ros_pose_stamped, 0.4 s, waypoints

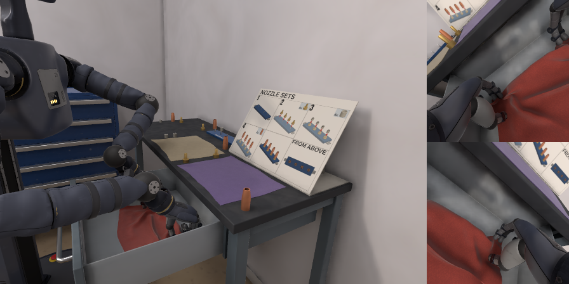R 508 -224 665, 0 0 -100, 93 38 0, 33, tips 15 23 125, 24 71 126, 7 71 126, -10 40 63, -22 40 57. L 400 -32 666, 0 0 -100, -93 -37 0, 33, tips 15 -23 125, 25 -70 126, 6 -72 125, -10 -41 62, -21 -39 57. Base. Camera 496 -831 1147, 15 94 -30, 99 -14 3
right_pose: {position: {x: 0.5080, y: -0.2242, z: 0.6655}, orientation: {x: -0.557, y: -0.831, z: 0.002, w: 0.001}}
right_gripper: {position: 0.0331}
right_thumb: {thumb_x: 0.0154, thumb_y: 0.0230, thumb_z: 0.1249}
right_index: {index_x: 0.0238, index_y: 0.0706, index_z: 0.1260}
right_middle: {middle_x: 0.0074, middle_y: 0.0714, middle_z: 0.1257}
right_ring: {ring_x: -0.0101, ring_y: 0.0402, ring_z: 0.0628}
right_little: {little_x: -0.0218, little_y: 0.0398, little_z: 0.0567}
left_pose: {position: {x: 0.4005, y: -0.0323, z: 0.6657}, orientation: {x: -0.828, y: 0.561, z: 0.000, w: 0.001}}
left_gripper: {position: 0.0329}
left_thumb: {thumb_x: 0.0152, thumb_y: -0.0231, thumb_z: 0.1246}
left_index: {index_x: 0.0251, index_y: -0.0700, index_z: 0.1260}
left_middle: {middle_x: 0.0065, middle_y: -0.0720, middle_z: 0.1248}
left_ring: {ring_x: -0.0099, ring_y: -0.0411, ring_z: 0.0625}
left_little: {little_x: -0.0213, little_y: -0.0388, little_z: 0.0567}
base: {forward: 0.0000, left: 0.0000, turn_left: 0.000}

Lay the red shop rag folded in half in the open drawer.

right_pose: {position: {x: 0.5103, y: -0.2237, z: 0.6649}, orientation: {x: -0.557, y: -0.831, z: 0.002, w: 0.001}}
right_gripper: {position: 0.0470}
right_thumb: {thumb_x: 0.0155, thumb_y: 0.0159, thumb_z: 0.1239}
right_index: {index_x: 0.0242, index_y: 0.0772, index_z: 0.1251}
right_middle: {middle_x: 0.0066, middle_y: 0.0780, middle_z: 0.1250}
right_ring: {ring_x: -0.0101, ring_y: 0.0402, ring_z: 0.0657}
right_little: {little_x: -0.0210, little_y: 0.0386, little_z: 0.0592}
left_pose: {position: {x: 0.4044, y: -0.0304, z: 0.6651}, orientation: {x: -0.828, y: 0.561, z: 0.001, w: 0.001}}
left_gripper: {position: 0.0525}
left_thumb: {thumb_x: 0.0152, thumb_y: -0.0161, thumb_z: 0.1245}
left_index: {index_x: 0.0234, index_y: -0.0798, index_z: 0.1245}
left_middle: {middle_x: 0.0055, middle_y: -0.0850, middle_z: 0.1248}
left_ring: {ring_x: -0.0099, ring_y: -0.0411, ring_z: 0.0645}
left_little: {little_x: -0.0210, little_y: -0.0389, little_z: 0.0591}
